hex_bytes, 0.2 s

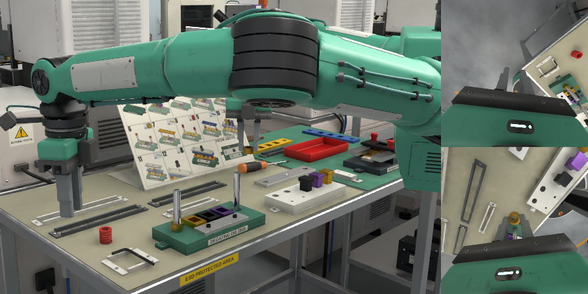R 73 369 1347, 1 100 1, 99 -1 -11, 25. L -240 342 863, 1 100 -1, 16 1 99, 24. Base. Camera 522, 0 27 96, 100 -1 0

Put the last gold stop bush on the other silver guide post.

5677858008057ED841FD87FF7FB801800800800C77800800800
